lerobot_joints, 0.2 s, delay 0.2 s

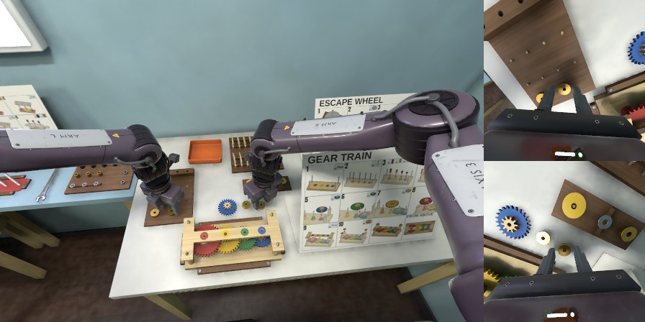R joints 90 21 -119 83 -62 3 -57, 504 -109 29, -1 0 -100, 50 -87 0, 37. L joints 98 30 -128 89 -55 7 -61, 506 180 41, 0 -1 -100, -50 -86 0, 36. Torso joints 819. Base. Head -6 49. Camera 137 -7 667, 65 -7 -76, -10 -99 0
{"right_j1.pos": 90.0, "right_j2.pos": 21.2, "right_j3.pos": -118.6, "right_j4.pos": 83.3, "right_j5.pos": -61.8, "right_j6.pos": 3.0, "right_j7.pos": -57.1, "right_grip.pos": 33, "left_j1.pos": 97.7, "left_j2.pos": 29.8, "left_j3.pos": -127.9, "left_j4.pos": 89.5, "left_j5.pos": -55.4, "left_j6.pos": 6.6, "left_j7.pos": -60.6, "left_grip.pos": 33, "t1.pos": 818.9, "forward.pos": 0.0, "left.pos": 0.0, "turn_left.pos": 0.0, "pan.pos": -5.8, "tilt.pos": 48.7}

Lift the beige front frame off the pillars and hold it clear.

{"right_j1.pos": 99.9, "right_j2.pos": 24.0, "right_j3.pos": -113.7, "right_j4.pos": 94.3, "right_j5.pos": -69.8, "right_j6.pos": 7.5, "right_j7.pos": -59.0, "right_grip.pos": 33, "left_j1.pos": 106.7, "left_j2.pos": 41.7, "left_j3.pos": -123.1, "left_j4.pos": 103.8, "left_j5.pos": -65.8, "left_j6.pos": 6.6, "left_j7.pos": -43.4, "left_grip.pos": 42, "t1.pos": 818.8, "forward.pos": 0.2, "left.pos": -0.2, "turn_left.pos": 0.0, "pan.pos": -5.8, "tilt.pos": 48.7}
